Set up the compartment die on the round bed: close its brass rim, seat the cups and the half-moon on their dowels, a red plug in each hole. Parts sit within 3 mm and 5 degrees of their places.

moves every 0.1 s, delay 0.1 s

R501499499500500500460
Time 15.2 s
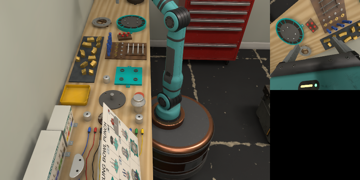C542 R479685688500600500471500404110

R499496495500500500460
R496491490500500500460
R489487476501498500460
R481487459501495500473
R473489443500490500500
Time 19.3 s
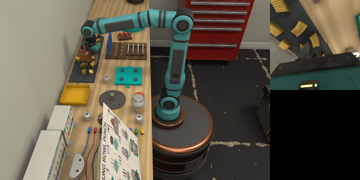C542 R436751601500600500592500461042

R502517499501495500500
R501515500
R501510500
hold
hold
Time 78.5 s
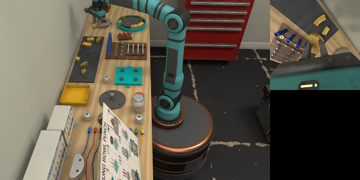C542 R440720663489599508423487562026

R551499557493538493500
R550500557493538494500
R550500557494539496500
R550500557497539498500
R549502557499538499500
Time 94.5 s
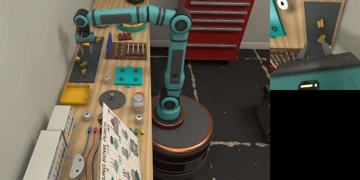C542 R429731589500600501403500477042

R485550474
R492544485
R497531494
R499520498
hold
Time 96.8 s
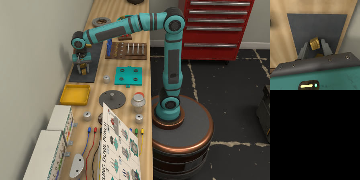C542 R424758580500600500402500478042

R501498500500500500460
R501498500500500500460
R501499500500500500460
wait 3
R500491501
R501481501
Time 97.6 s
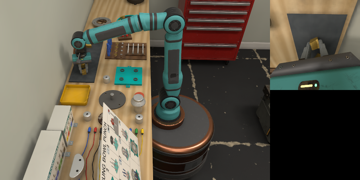C542 R424758580500600500402500478026

R502463502
R504447506
R508438519500499500500
R513439534500498500500
R519450550500497500500
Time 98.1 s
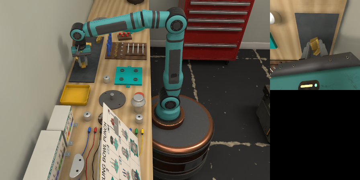C542 R425742582500600500403500478026

R524463562500495500500
R527477569500494500500
R528487572500493500500
R528494573501493500500
R529497574501493500500
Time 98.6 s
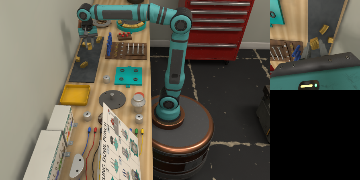C542 R434727608500600499404500471026

R529499575501493500500
R529500575501493500500
R528500575501493500500
R528500574501492499500
R528499574501492499500
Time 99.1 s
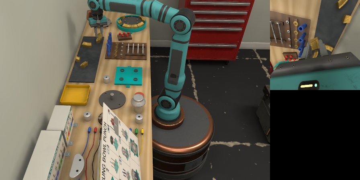C542 R446726641499600499408499461026

R529499574501492500500
R529499574501493500500
R529500574501493500500
R528500574501493499500
R528500574501493499500
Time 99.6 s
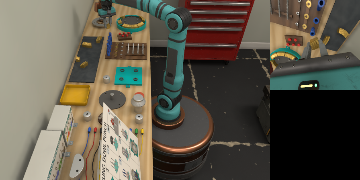C542 R458726674499600499413499450026

R528501574501493500500
R529503574501493500500
R528507573501493500500
R527514571501494499500
R525525565501495499500
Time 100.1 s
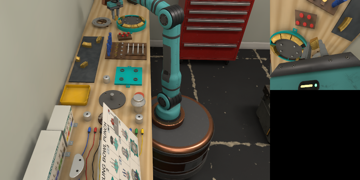C542 R469727706499600500419499441026

R521535556
R515539539
R509537522500499500500
R505528509
R502519503
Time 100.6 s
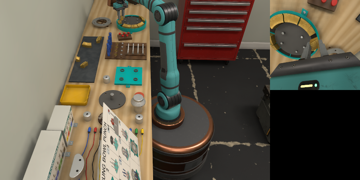C542 R477741728500600500422500438026

R501510500
hold
hold
R500498499
hold
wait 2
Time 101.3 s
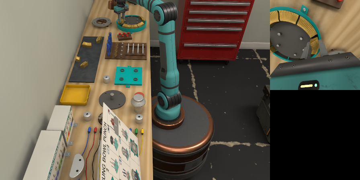C542 R478747729500600500422500437026

R500498498
R500498497
hold
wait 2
R501503500501500500500
R501509500
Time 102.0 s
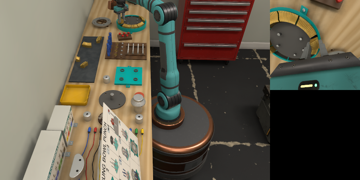C542 R478747729500600500422500437026

R501513500
R500514500
R500513499
R500511499
R501507499
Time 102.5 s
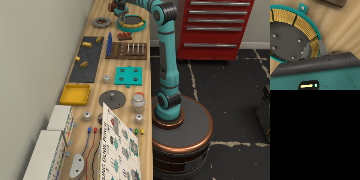C542 R478753729500600500422500437026

hold
hold
hold
R500499499500501500513
hold
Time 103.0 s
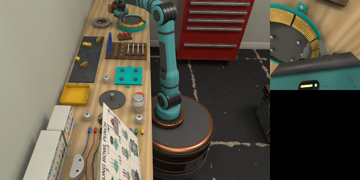C542 R478755729500600500422500437026

hold
hold
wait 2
R501490499
R501480498501499500500
R499461495501497500500
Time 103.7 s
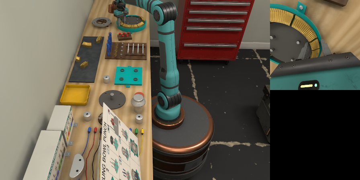C542 R478754729500600500421500438039

R495446490500494500500
R488439477500486500500
R480441464500477500517
R474453452500467498500
R471467446500462496500
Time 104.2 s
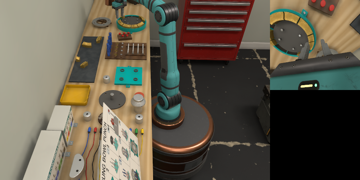C542 R474733723500600501432501427039

R470481445501459493500
R471489446503458491500
R471494447504458491500
R471497447505459492500
R470498447506459493500
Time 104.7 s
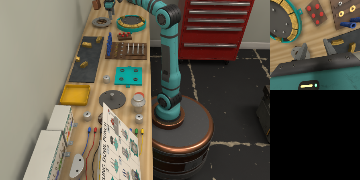C542 R461724700509599507487508401056

R470499448508459493500
R469498448509459494500
R468498449509460495500
R467498448509460497500
R466498448509460499500
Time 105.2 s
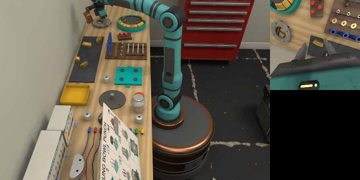C542 R447724677510596525549517415056

R466498447507459500500
R465498446506459501500
R465499445503458501500
R464499444501457501500
R465502443500457501500
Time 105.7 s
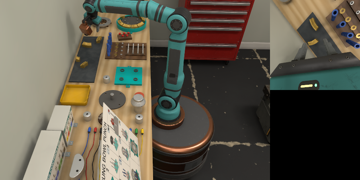C542 R432724654491593537589524462056

R465505442499457500500
R465512440499458500500
R464521440499459500500
R468536446499465501500
R474547455499473501500
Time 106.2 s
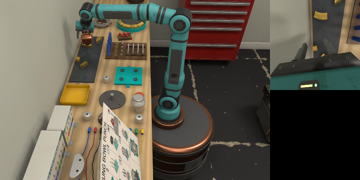C542 R416728628471593524594523524056

R483549469499483501500
R490544482499491500500
R496532492
R499520497
R500509499
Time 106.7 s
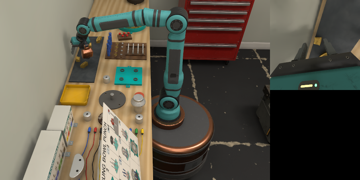C542 R409747614466593515584523548056

hold
hold
R501500500
hold
hold
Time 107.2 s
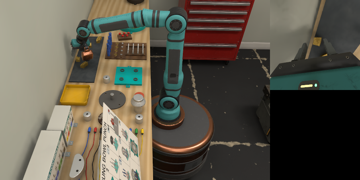C542 R409749614466593515584524548056

hold
R502499501
hold
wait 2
R501503501
R501508501500500501500
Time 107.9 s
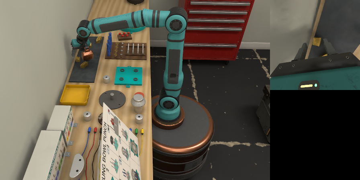C542 R409750614466593515584524548056

R501514500
R501517500
R501515500
R501511500
hold
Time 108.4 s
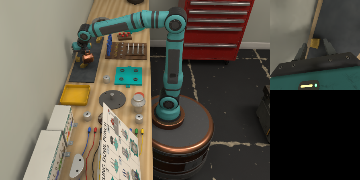C542 R409756615465593515584524548056

hold
hold
R501499500499499500460
R501499500499500500460
R501499500500500500460
R501499500500500500472
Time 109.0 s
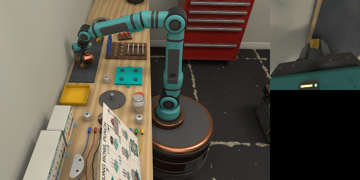C542 R409757614465593514584525548028

hold
hold
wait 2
R500492500
R501482500
R502464501
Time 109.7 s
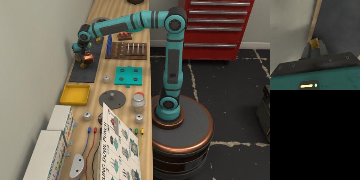C542 R409757614465593514584525548026

R505449504
R513440513500502500500
R523439524500503500500
R534447537501505500500
R542460546501507499500
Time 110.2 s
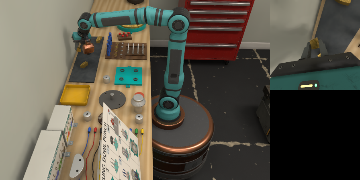C542 R412737618465593514585525547026

R548474553502509498500
R552485556502510496500
R554493558503511495500
R555497558503511494500
R555499558503511494500
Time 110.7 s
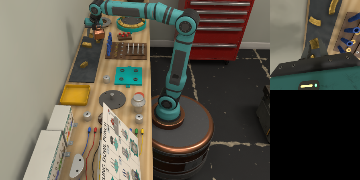C542 R432725641471594520591521536026

R555500558502511493500
R555500558502511493500
R555500558502511493500
R555499558502511493500
R555499558502511493500
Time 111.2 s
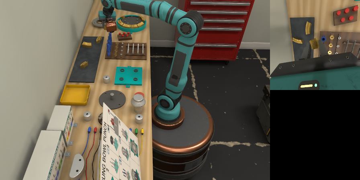C542 R456725667483595526597511522026

R555500557502511493500
R555500557501511494500
R555500557501511495500
R554500557501511496500
R554500557501511497500
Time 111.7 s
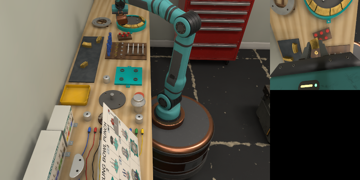C542 R479725692496596528600503506026

R554499557501511499500
R554500557501511499500
R553503557501511499500
R552508556501510499500
R551515555500508500500
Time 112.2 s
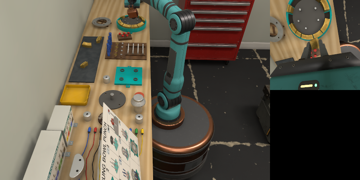C542 R502725718502596529599501490026

R546525549500506500500
R539535541501504499500
R527539528501503499500
R516536516
R508527507
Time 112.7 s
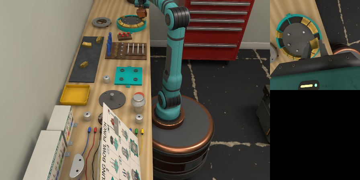C542 R520737738505596528598500481026

R503518502
R501509500
hold
hold
hold
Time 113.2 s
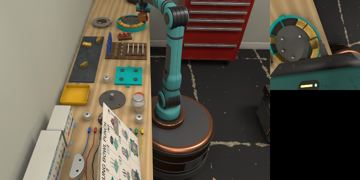C542 R522745740505596529598500480026

hold
hold
R500498498
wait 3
R501503498
R500509498
R500515498
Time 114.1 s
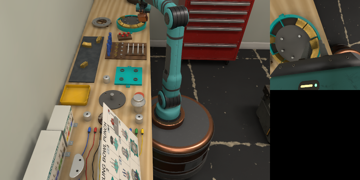C542 R522746740505596529598500480026

R500517499
R501516499
R501513499
R501507498
R501503498
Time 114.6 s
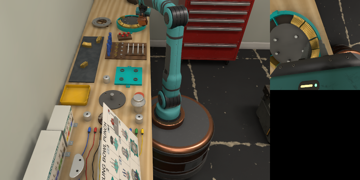C542 R522754740505596529598500480026

hold
hold
R500499499500500500513
hold
hold
hold
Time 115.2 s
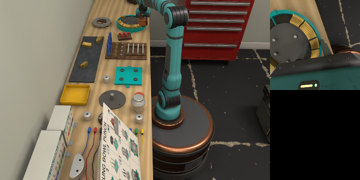C542 R522754740506596529598500480039

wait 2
R501491499
R500483498
R495477494
R488476488500499500500
R472479478499495500500
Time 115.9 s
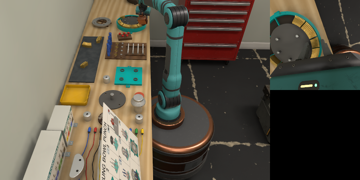C542 R521750739505596529598500480039

R458484466498490500521
R445490457497484500500
R440494452496479501500
R438497451495476501500
R437498450494474500500
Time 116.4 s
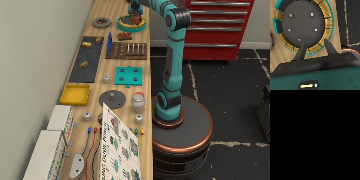C542 R503744725501596527600500497060

R437498450494474500500
R437499450494473499500
R438499450495473499500
R437499450496473499500
R437499450497474500500
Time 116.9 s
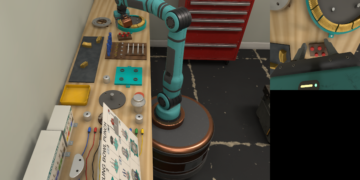C542 R476744704494598518593499536060

R437499450498475500500
R438499450499478501500
R438499450499482501500
R438500451499489501500
R438501452
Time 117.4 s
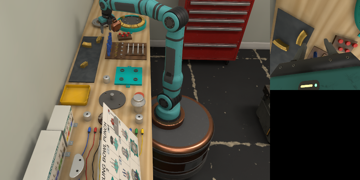C542 R448744682490599512575499566060

R440505453
R444507456500499501500
R454511464
R465513473
R479513483
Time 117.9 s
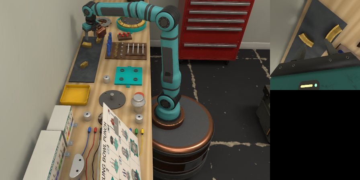C542 R423746662490599512572499569060

R489512491
R497507496
hold
hold
hold
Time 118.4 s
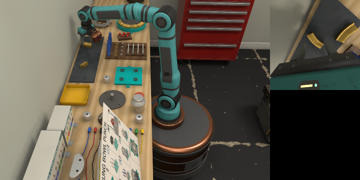C542 R418751658489599512572500569060

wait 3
R501499500
hold
hold
R500507500
R500515500
R500519500500501499500
R501516500
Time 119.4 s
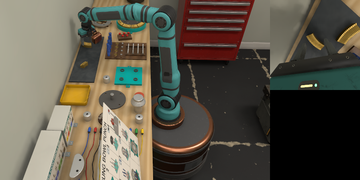C542 R418754658489599512572500569060

R501509499
R501504499
hold
hold
R501499500500500500460
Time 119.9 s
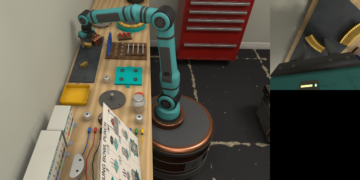C542 R418758658490599512572499569060

R501499500500500500460
R501498500500500500460
R501499499500500500461
hold
hold
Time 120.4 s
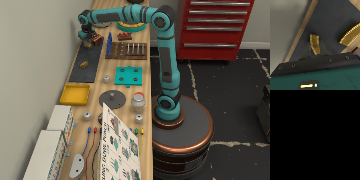C542 R418758658490599512572500569026

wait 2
R500492499
R501483500
R503469504
R508461511500502501500
R519462527500507501500
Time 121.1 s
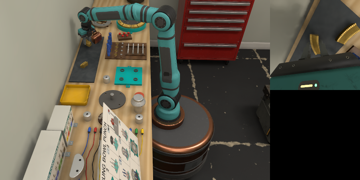C542 R418752659490599511573500569026

R530470544500513500500
R539480557500523500500
R542488563500532500500
R544493565501538500500
R544496566501541499500
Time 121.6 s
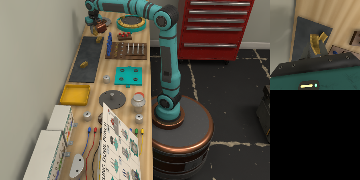C542 R432742681493599513590501544026

R545497566501542499500
R544498565501542500500
R545499565501542500500
R545498564501543500500
R545498564501543499500
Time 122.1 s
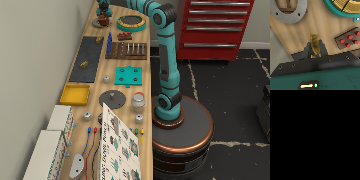C542 R451742710502599515598500482026

R544498564500543499500
R544498564501542499500
R544499564501542500500
R544499563501541500500
R543500563501539500500
